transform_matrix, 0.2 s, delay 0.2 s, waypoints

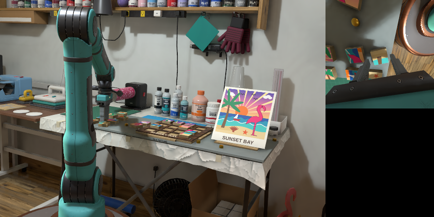R 329 345 59, 0 0 -100, -71 -70 0, 58. Camera -438 -1140 440, 60 78 -19, 80 -60 5
matrix: 0.700 -0.714 0.000 0.329 -0.714 -0.700 0.001 0.345 0.000 -0.001 -1.000 0.059; gripper: 0.058

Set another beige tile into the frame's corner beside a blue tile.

matrix: 0.700 -0.714 0.000 0.329 -0.714 -0.700 0.001 0.345 0.000 0.000 -1.000 0.041
